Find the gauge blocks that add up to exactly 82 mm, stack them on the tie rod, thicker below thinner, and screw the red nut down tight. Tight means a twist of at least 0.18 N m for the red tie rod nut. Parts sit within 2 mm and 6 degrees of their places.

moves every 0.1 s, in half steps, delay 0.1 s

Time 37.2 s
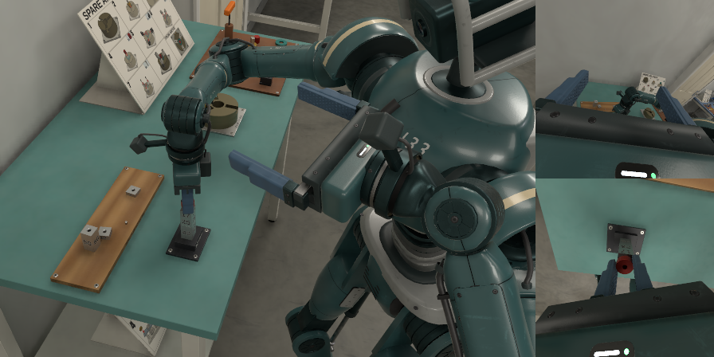C542 R478684426501600500493500600025e492644499 L507581361421507561558477578110e575629278

R497506502503610501500
R497506502503610501500e498496501
R497506502502610499500e496486505
R497506502502608499500
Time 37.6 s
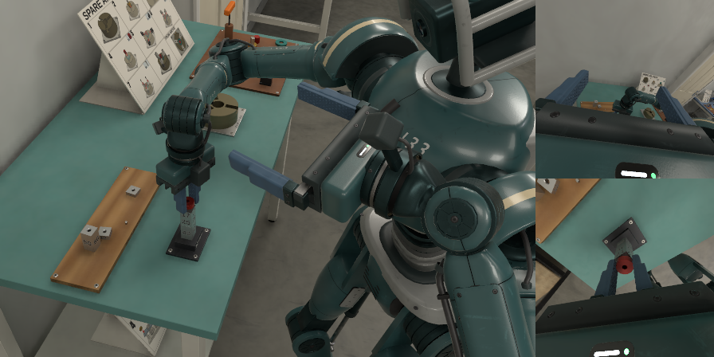C542 R477684426500600500565500576025e493644499 L507581361421507561558477578110e575629278

R498506501502608499500
R498504501502602499500
R498504501502566499500
hold
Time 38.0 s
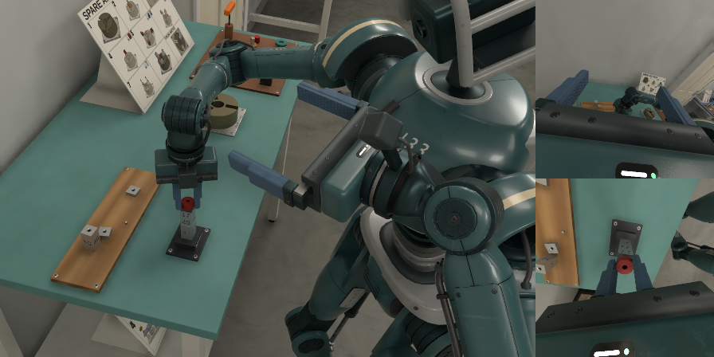C542 R477684426500600500599500513025e493645499 L507581361421507561558477578110e575629278

R498504501500506500500
hold
hold
R498504501500500500514
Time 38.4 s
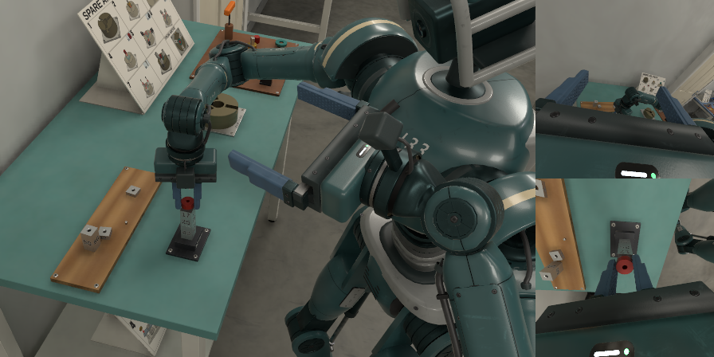C542 R477684426500600500600500508025e493645499 L507581361421507561558477578110e575629278

R498504501500500500508
hold
hold
R500500500500492500500
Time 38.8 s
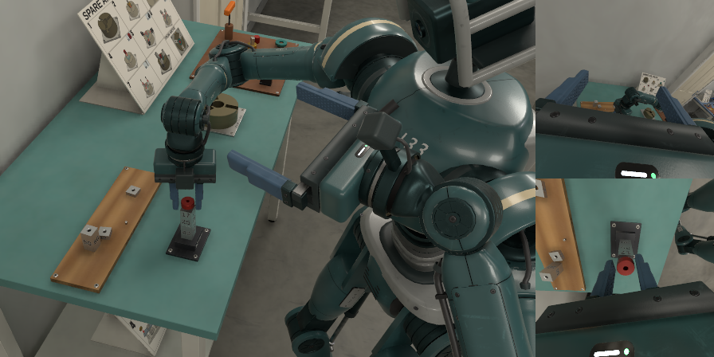C542 R477685426500600500600500508033e493646499 L507581361421507561558477578110e575629278

R500500500500454500500
R500500500500412500500
R500498500500390500500
R500498500498384501500
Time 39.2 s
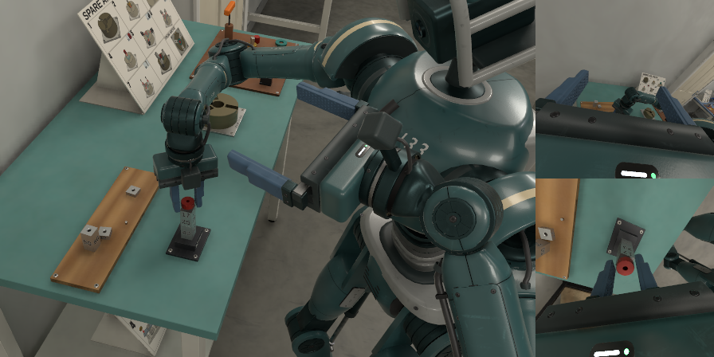C542 R477685426501600500588499548033e492645499 L507581361421507561558477578110e575629278

R500498500498384501500
R500500500498384501500
R499500498500386500500
R499500498500386500500
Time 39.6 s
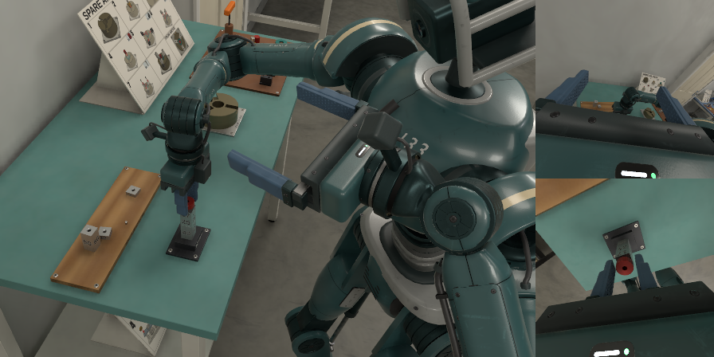C542 R477685426500600500523500597033e492642499 L507581361421507561558477578110e575629278

R500500500498384501500e497482502
R500498500498384501500
R500500500498384501500
R500500500500384500500
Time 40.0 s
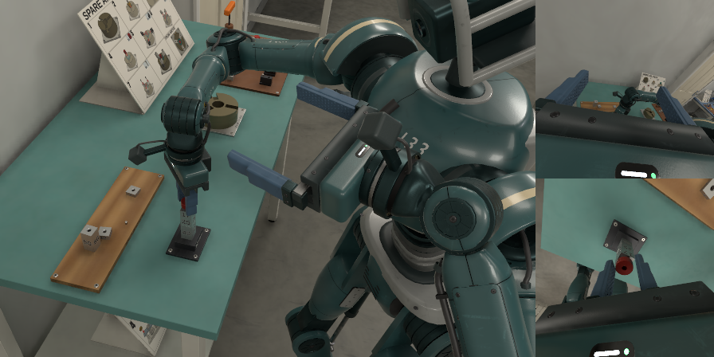C542 R477685426500600500443500582033e491639500 L507581361421507561558477578110e575629278

R500500500500384500500
R500500500498384501500
R500500500497384499500
R500500500500386500500
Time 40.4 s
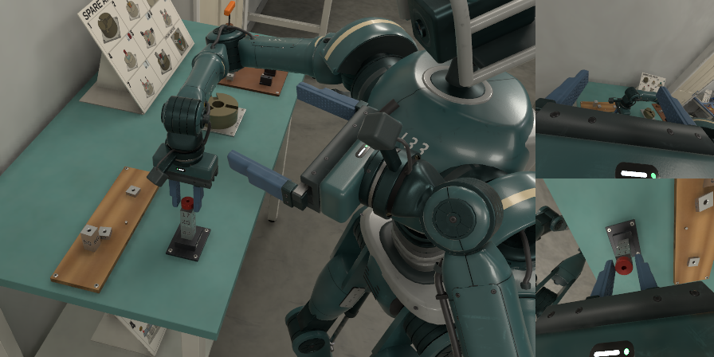C542 R477685426500600500401500513033e491637500 L507581361421507561558477578110e575629278

R500500500500384500500
R500500500498386501500
R500500500498384501500e499484505
R500500500500384500500
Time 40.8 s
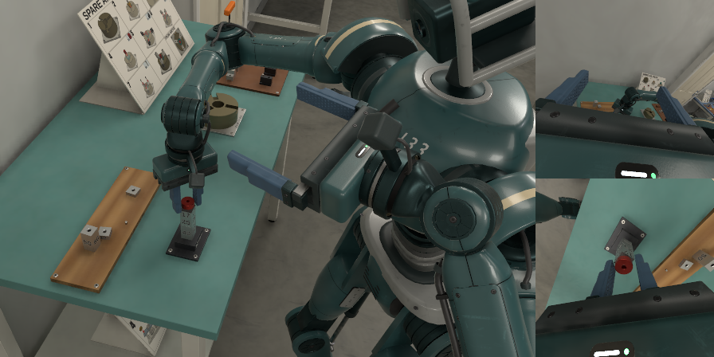C542 R477685426500600500424500435033e490636500 L507581361421507561558477578110e575629278

R500500500500386500500
R500500500500384500500
R500500500498384501500
R500500500498386501500
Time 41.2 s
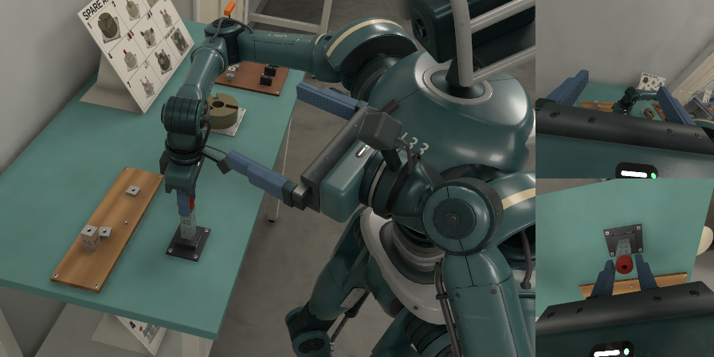C542 R477685426500600500497500400033e490633501 L507581361421507561558477578110e575629278

R500500500500386500500
R500500500500386500500
R500500500500384500500
R500500500498392501500
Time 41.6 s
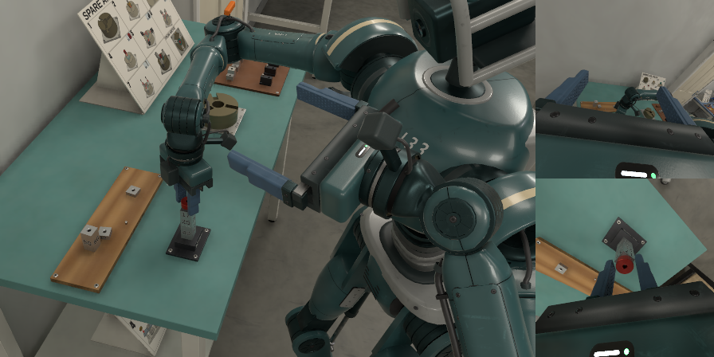C542 R477685426500600500571500430033e490632501 L507581361421507561558477578110e575629278

R500500500500428500500
R500500500
R500500500500496500500
R500500500500500500488
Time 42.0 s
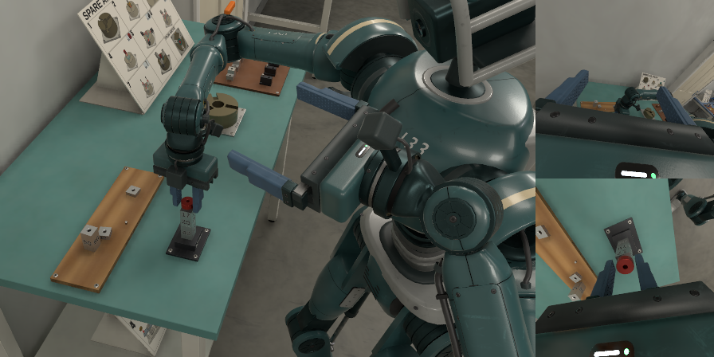C542 R477685426500600500594500465033e490631501 L507581361421507561558477578110e575629278

hold
hold
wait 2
R498500501500502500495
hold
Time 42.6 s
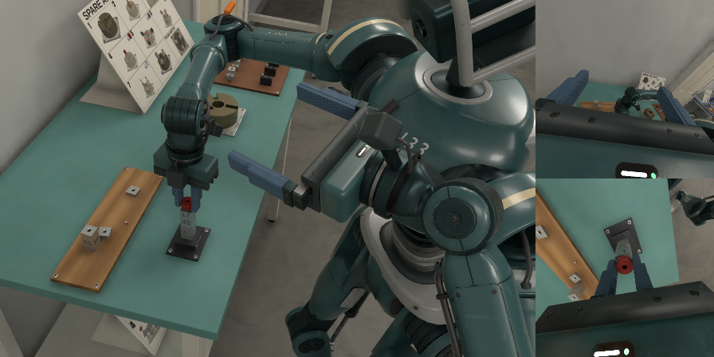C542 R477685426501600500594499466025e490631501 L507581361421507561558477578110e575629278

hold
R498500501500546500500
R498500501500592500500e500498500
R498500501500614500500
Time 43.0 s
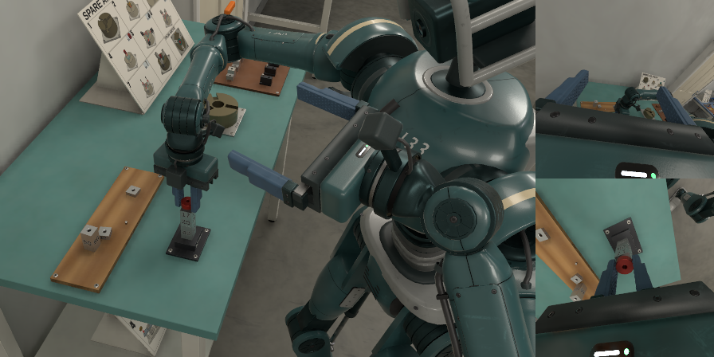C542 R477685426501600500589499455025e490632501 L507581361421507561558477578110e575629278

R498500501502616499500
R498500501502618499500
R500500500502618499500
R499500498501618502500
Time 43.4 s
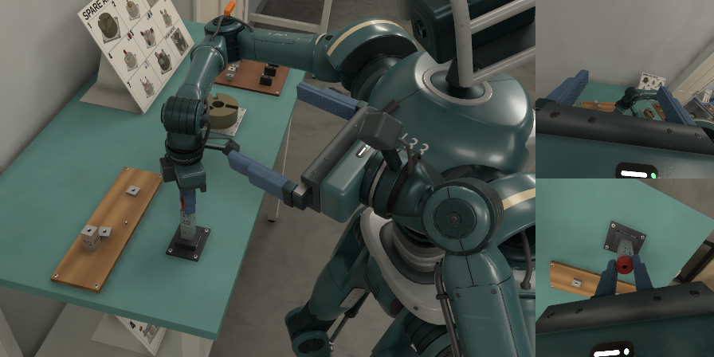C542 R477685426501600500528500404025e490632501 L507581361421507561558477578110e575629278

R499500498502614499500
R499500498502614499500
R499500498500616500500
R499500498500616500500
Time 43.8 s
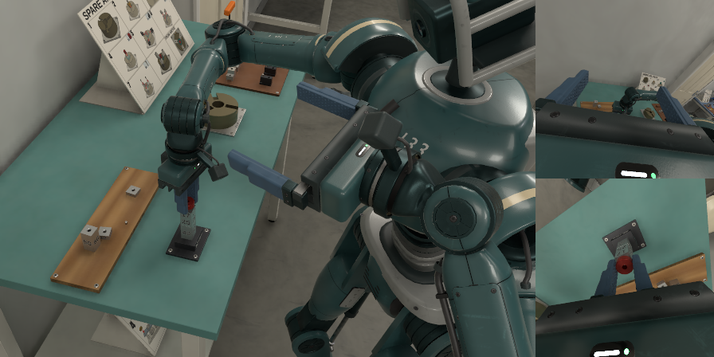C542 R477685426501600500446500416025e490634500 L507581361421507561558477578110e575629278

R499500498500616500500
R499500498502616499500
R499500498502616499500
R499500498502616499500
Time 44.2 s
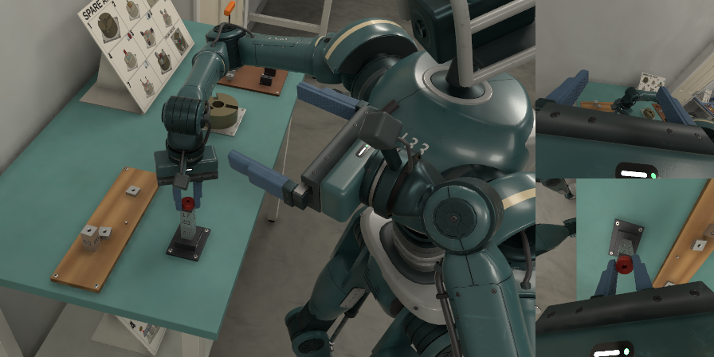C542 R477685426500600500404500473025e491637500 L507581361421507561558477578110e575629278

R497500499500616500500
R497500499500616500500e502504499
R497500499500616500500
R497500499502616499500
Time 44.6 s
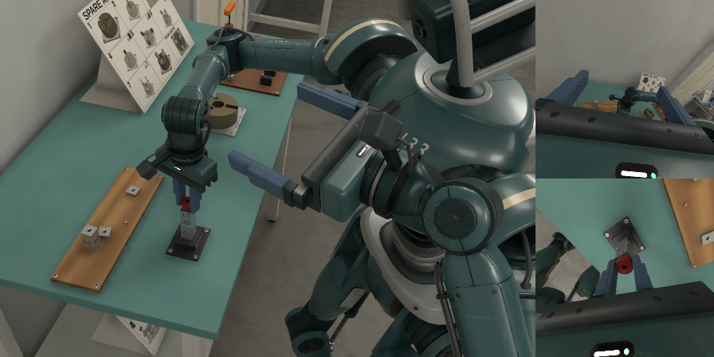C542 R478685426501600500415501553025e491638500 L507581361421507561558477578110e575629278

R497500499502618499500
R497500499503618501500
R497500499501616502500
R497500499501616502500
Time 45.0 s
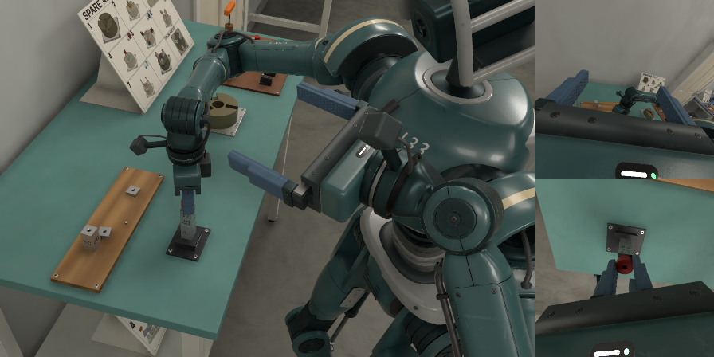C542 R478685426501600500483501598025e491640500 L507581361421507561558477578110e575629278

R497500499502616499500
R497500499502616499500
R498500501502616499500
R498500501503614501500
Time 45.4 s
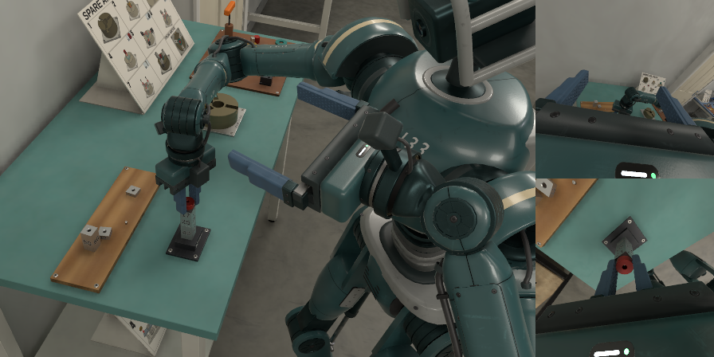C542 R478685426501600500570500572025e492643499 L507581361421507561558477578110e575629278

R498500501503606501500
R498500501502570499500
R498500501500528500500
hold
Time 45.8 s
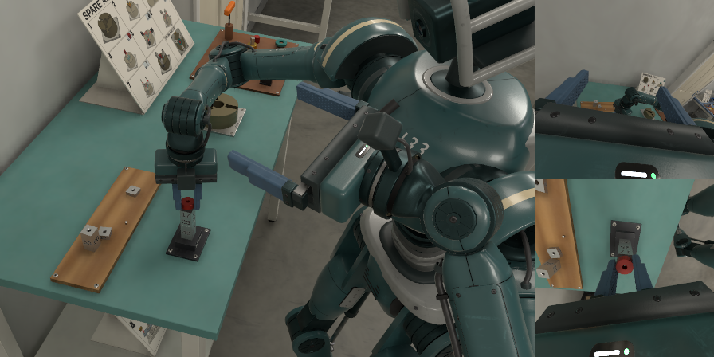C542 R478685426500600500599500513025e493646498 L507581361421507561558477578110e575629278

hold
R498500501500500500515
R498500501500500500508
hold
